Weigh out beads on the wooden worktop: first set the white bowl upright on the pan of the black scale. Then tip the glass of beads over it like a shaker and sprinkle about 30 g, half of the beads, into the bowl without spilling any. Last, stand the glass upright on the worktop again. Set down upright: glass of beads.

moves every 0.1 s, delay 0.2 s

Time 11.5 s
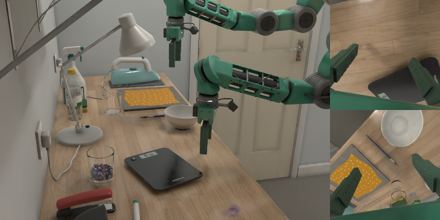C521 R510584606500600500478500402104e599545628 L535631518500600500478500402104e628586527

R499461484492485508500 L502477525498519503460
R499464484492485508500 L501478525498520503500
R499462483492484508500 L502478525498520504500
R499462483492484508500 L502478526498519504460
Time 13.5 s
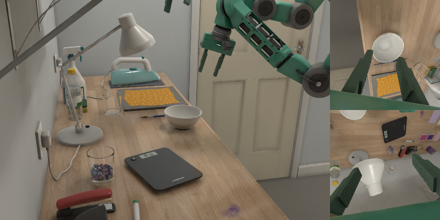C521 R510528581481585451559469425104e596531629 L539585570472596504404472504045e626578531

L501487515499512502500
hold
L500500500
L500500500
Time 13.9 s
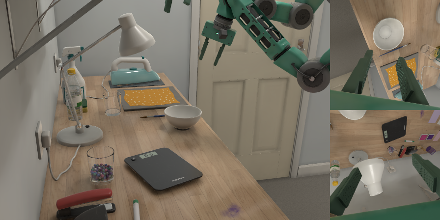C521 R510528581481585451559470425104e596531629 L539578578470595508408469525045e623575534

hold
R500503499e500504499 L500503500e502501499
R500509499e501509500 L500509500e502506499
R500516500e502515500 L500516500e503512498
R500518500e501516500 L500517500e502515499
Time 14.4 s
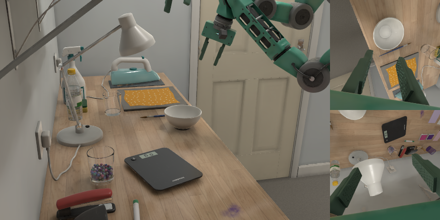C521 R510528581481585451559470425104e596531629 L539578578470595508408469525045e623575534

R500515500e500515500 L500515500e501515500
R500513500e500514500 L500513500e500514500
R500514500e501514500 L500514500e500515500
R500514500e500515500 L500514500e500515500
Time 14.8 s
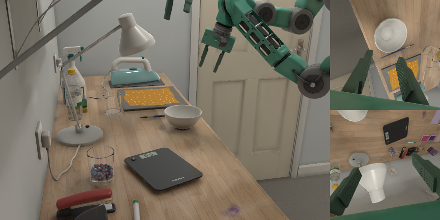C521 R510535581481585451559469425104e596537629 L539585578470595508408469525045e624580534

R500515500e501515500 L500515500e500515500
R500514500e501515500 L500515500e500514500
R500515500e500515500 L500515500e500514500
R500513500e500514500 L500514500e500514500
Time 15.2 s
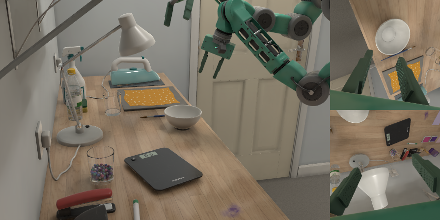C521 R510541581481585451559470425104e596543629 L539591578470595508408469525045e624586534

R500514500e500514500 L500514500e500514500
R500515500e501515500 L500514500e500514500
R500514500e501514500 L500514500e500514500
R500513500e500514500 L500514500e500514500
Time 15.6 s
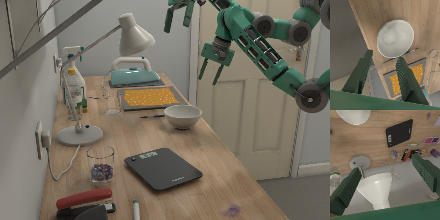C521 R510547581481585451559469425104e596550629 L539598578470595508408469525045e624593533

R500514500e500514500 L500513500e500514500
R500513500e500514500 L500513500e500514500
R500513500e500513500 L500513500e500514500
R500514500e500514500 L500514500e500514500
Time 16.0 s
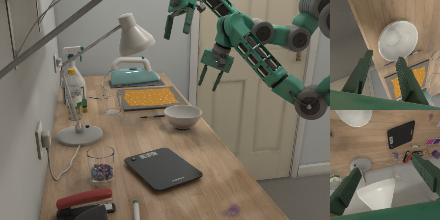C521 R510553581481585451559469425104e596556629 L539604578470595508408469525045e624599533

R500514500e500515500 L500514500e500514500
R500514500e500514500 L500514500e500514500
R500513500e501514500 L500514500e500514500
R500514500e501514500 L500514500e500514500
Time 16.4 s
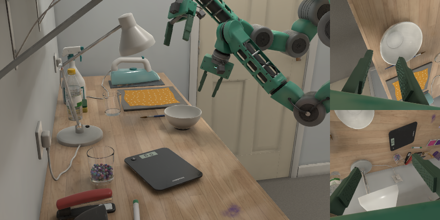C521 R510559581481585451559469425104e596562629 L539609578470595508408469525045e624604534

R500514500e500514500 L500513500e500514500
R500511500e500512500 L500511500e499512501
R500506500e499508499 Le498509501
Re500503500
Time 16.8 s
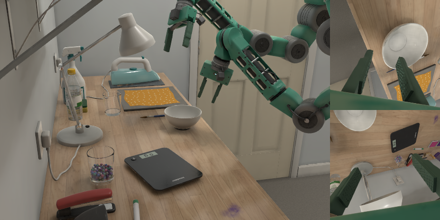C521 R510565581481585451559469425104e596567629 L539615578470595508408469525045e624610534

Re500501500 Le500501500
hold
hold
L496518501
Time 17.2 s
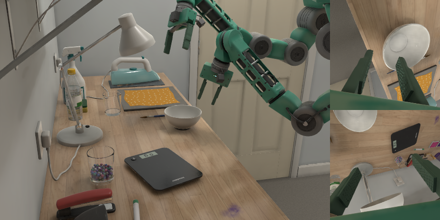C521 R510566581481585451559469425104e596569629 L539616578470595508408469525045e623613534

R500500500 L492534502
L490540503
L490536503
L491533503
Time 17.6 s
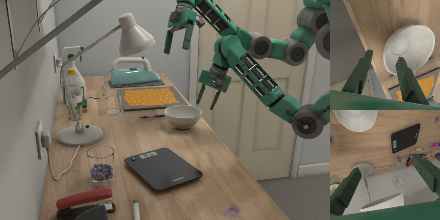C521 R510566581481585451559469425104e596569629 L538624579471595508408470525045e624616533

L492529503
L494518502
hold
hold
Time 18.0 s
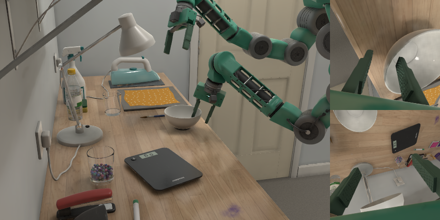C521 R510566581481585451559469425104e596569629 L534638580471595508408470525045e625620532

hold
L501500500500500501460
L500500500500500501460
L500500500500500500460
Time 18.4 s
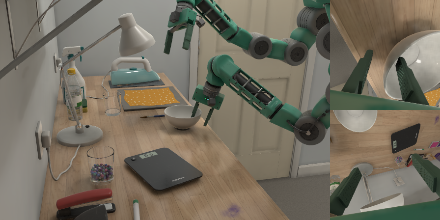C521 R510566581481585451559469425104e596569629 L533639580470595508408469524045e626620532

L500500500
hold
L500500500500500500462
L500500500
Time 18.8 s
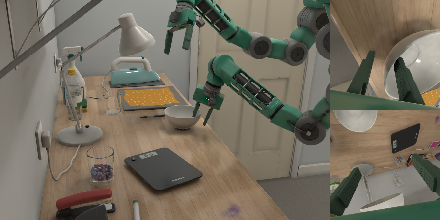C521 R510566581481585451559469425104e596569629 L533639580470595508408469524034e626620532

hold
hold
hold
hold
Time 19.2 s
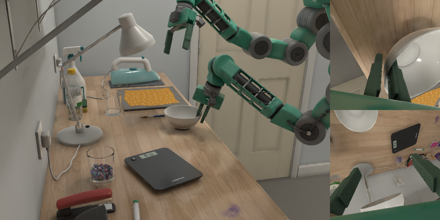C521 R510566581481585451559469425104e596569629 L533639580470595508408469524012e626620532

hold
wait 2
L500489500
L500477500
L498468500
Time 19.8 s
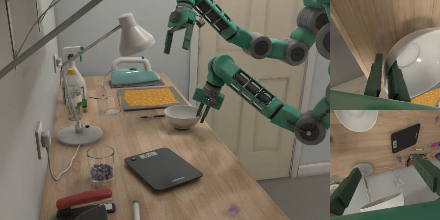C521 R510566581481585451559469425104e596569629 L533639580470595508408469525011e626620532

L499470500
L500481500
hold
L500499500
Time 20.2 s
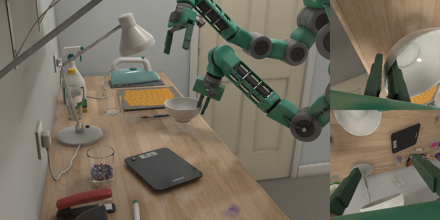C521 R510566581481585451559469425104e596569629 L533629580471595508408470524011e622617534

hold
L499498497
L496495479500499501500
L493492459500498501500
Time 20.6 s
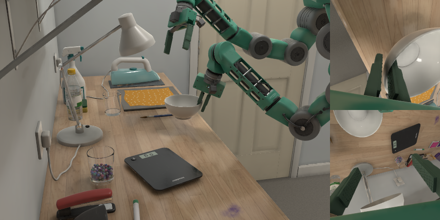C521 R510566581481585451559469425104e596569629 L534627580471595508408470524011e622617535

L491490448501498501500
L491490449500498501500
L491490448500497501500
L491490449
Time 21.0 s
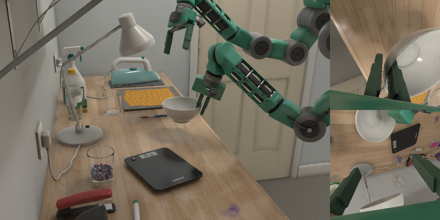C521 R510566581481585451559469425104e596569629 L531625563470595508408469522011e624617532

L491491448500498501500
L491493448499497501500
L491497448499497501500
L491499448
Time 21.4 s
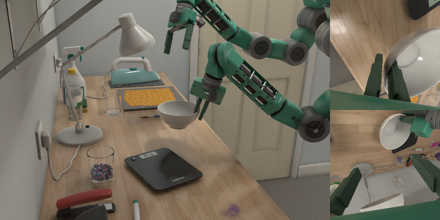C521 R510566581481585451559469425104e596569629 L528621541470595507407469519011e624616529

L491502448500498501500
L491504449500497501500
L491505450499497501500
L492505451499498501500
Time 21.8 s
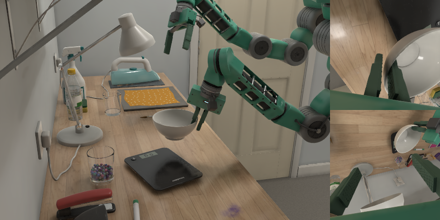C521 R510566581481585451559469425104e596569629 L524622519470595506406469516011e621615526

L493507454500498501500
L493509460500498501500
L495513469
L496514478
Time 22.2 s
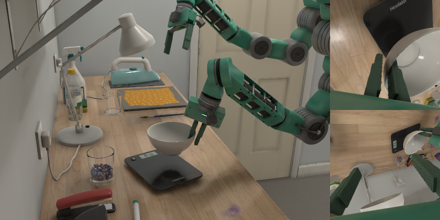C521 R510566581481585451559469425104e596569629 L521625499469595505406469513011e617614522

L498510489
L499503496
hold
hold
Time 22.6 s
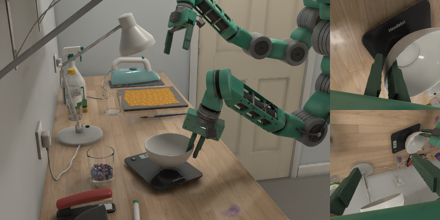C521 R510567581481585451559469425104e596569629 L520630491469595505406469513011e616615520

L499503500
L499507501
L500510501
L500510500500500501534
L500506500
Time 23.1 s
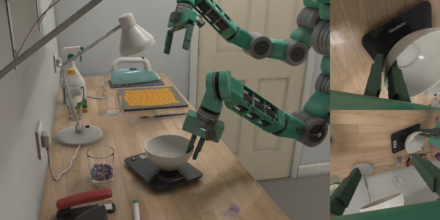C521 R510566581481585451559469425104e596569629 L520632491469595505406469513011e616616521

L500501500
hold
hold
hold
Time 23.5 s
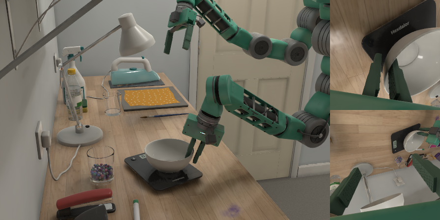C521 R510566581481585451559469425104e596569629 L520634491469595505406468513018e618617521

hold
hold
hold
hold
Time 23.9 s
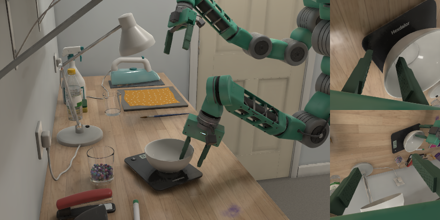C521 R510566581481585451559469425104e596569629 L520635491468595505406468513046e618617521

L505483499
L509466498499500500500
L506461497497500500500
L500467498495500500540
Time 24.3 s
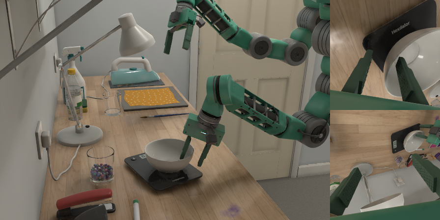C521 R510567581481585451559469425104e596569629 L521632491469595505406468513046e618616521

L487476499491501500540
L476484498486502500540
L466490498483502501540
L463493498482502501540
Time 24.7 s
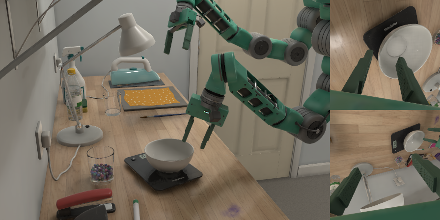C521 R510567581481585451559469425104e596569629 L521618490468595497406469516046e613612520

L461494498481502501540
L460494498481502502540
L460497498481502502539
L460500498481502502500
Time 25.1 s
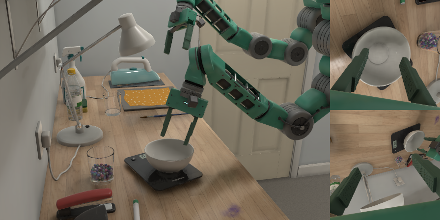C521 R510567581481585451559470425104e596569629 L505615489468591474407474526065e603610521

L460501499481502502500
L460502499481502502500
L460503499481502501500
L460502499481502501500
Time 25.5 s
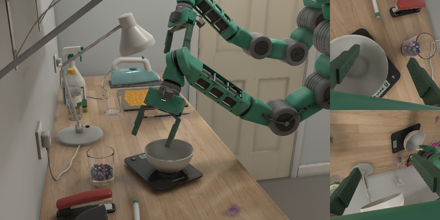C521 R510566581481585451559470425104e596569629 L489614488465580452408481535101e594608525

L460502500481502502500
L460502500481503502500
L460502500481503502500
L462501500482502502500
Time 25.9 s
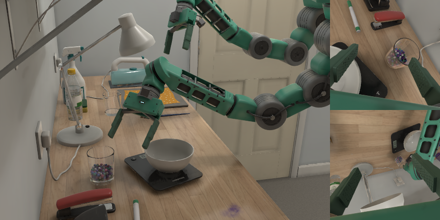C521 R510566581481585451559470425104e596569629 L472615488463564432409491541104e585604529

L476502501488502501500
L490502501
L500502499
hold
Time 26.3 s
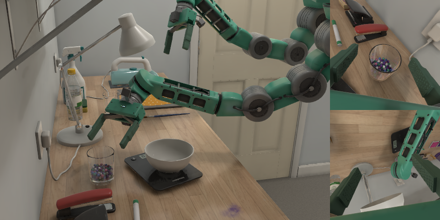C521 R510566581481585451559470425104e596569629 L457615488460546421411500545104e576599532

L499503498
L496516494
L493531489
L492536486
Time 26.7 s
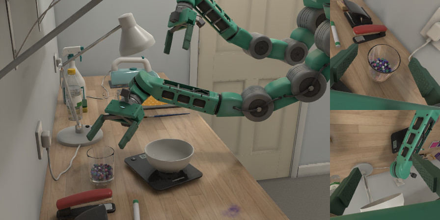C521 R510566581481585451559469425104e596569629 L457616488460545421411500545104e577599532

L492532486
L492527485
L493523486
L495514492501501501500
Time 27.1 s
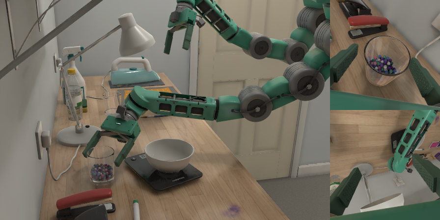C521 R510566581481585451559469425104e596569629 L454629482460545420411500545104e574598530

hold
hold
hold
L500499500500500500460
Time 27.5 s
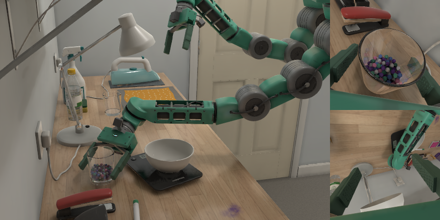C521 R510566581481585451559469425104e596569629 L452635479459546421411499546104e572597528

L500500499500500500460
L500500500500500500460
hold
hold
L500500500500500500460
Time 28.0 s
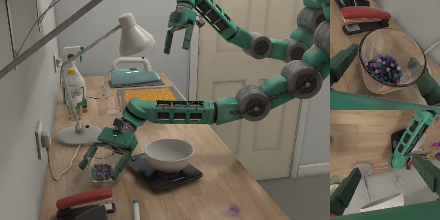C521 R510566581481585451559469425104e596569629 L452635479459546421411499546104e572597528

L500500500500500500466
hold
hold
hold
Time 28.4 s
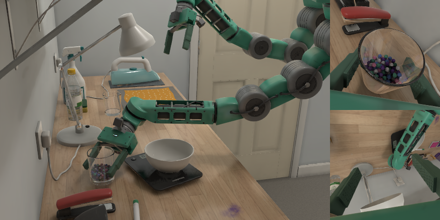C521 R510566581481585451559469425104e596569629 L452635479459546421411499546076e572597528

hold
hold
L500486499
L500471499
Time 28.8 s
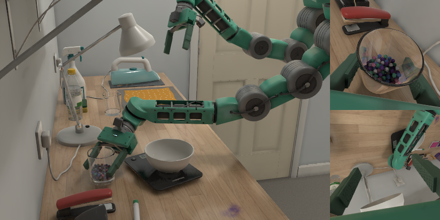C521 R510566581481585451559469425104e596569629 L452635479459546421411499546076e572597528

L499460500
L499461500
L500463500
L499465500
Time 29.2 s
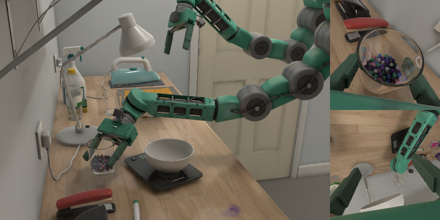C521 R510566581481585451559469425104e596569629 L452626479459546421411499546076e573597528

L499477500
hold
hold
hold
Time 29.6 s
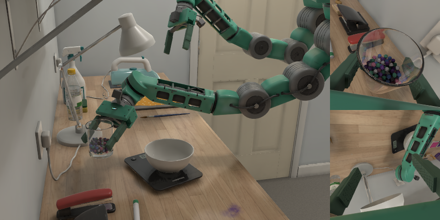C521 R510566581481585451559469425104e596569629 L452612479459546421411499546076e572595528

hold
L499498500
hold
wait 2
L515496499496501493500
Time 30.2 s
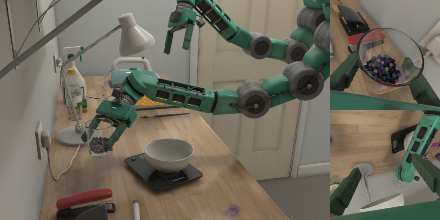C521 R510566581481585451559469425104e596569629 L452612479459546421411499546076e572594528

L531493498492503487500
L540493498490504485500
L540493497490504485500
L538491497490504484500
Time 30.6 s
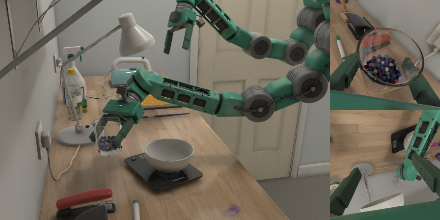C521 R510566581481585451559469425104e596569629 L460611478462545419413513548076e576598528

L539491497490504484500
L539493498490504484500
L539493498490504484500
L538494498490504484500
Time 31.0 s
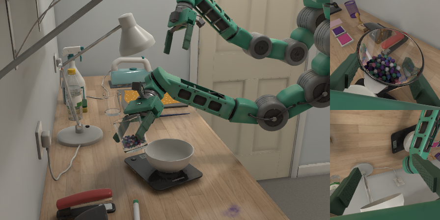C521 R510566581481585451559469425104e596569629 L477608477466542416422538550076e588606529

L538496498490504484500
L539499498490504484500
L538501497491504485500
L538502497491504485500
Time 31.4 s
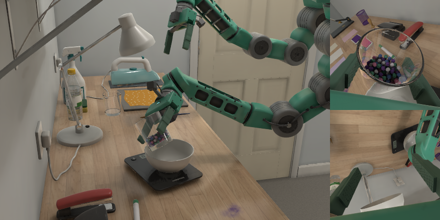C521 R510566581481585451559469425104e596569629 L493606477470537412437561548076e600611529

L538501498490504484500
L538501498490504484500
L535501498491503485500
L522501498494502491500
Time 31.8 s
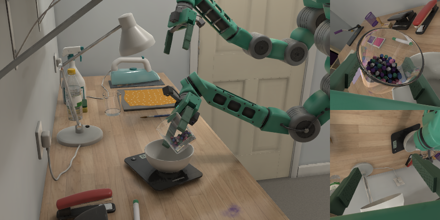C521 R510566581481585451559469425104e596569629 L509606476472532410456579542076e615615529

L508500500497501496500
L501499500
hold
hold
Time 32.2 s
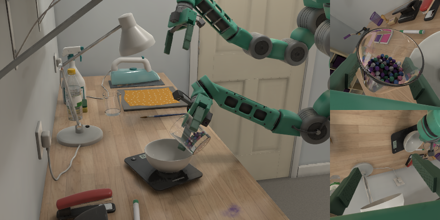C521 R510567581481585451559469425104e596569629 L517607476472529408467586537076e624617528

hold
hold
hold
hold
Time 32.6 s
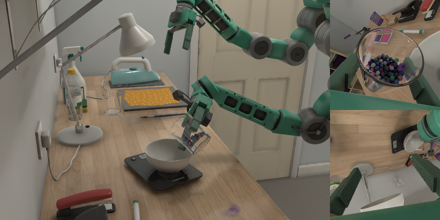C521 R510566581481585451559469425104e596569629 L517607476472529408467586537076e625617528

hold
hold
hold
hold
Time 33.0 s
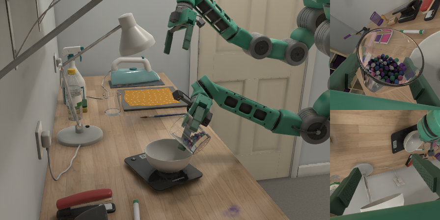C521 R510566581481585451559469425104e596569629 L517607476472529408467586537076e625617528

L499500500496500496500
L499500501493499492500
L499500501492499490500
L499499501492500490500
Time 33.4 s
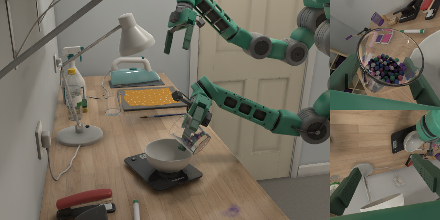C521 R510567581481585451559469425104e596569629 L517607476474527407470589534076e624617528

L499499501492500490500
L499498501492500490500
L499497500493500491500
L500497500494500492500
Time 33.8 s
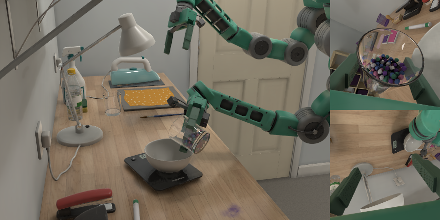C521 R510567581481585451559469425104e596569629 L517607476478520405483596524076e622617529

L501498499495500494500
L501498499495500494500
L502499498495500494500
L500499499496500495500
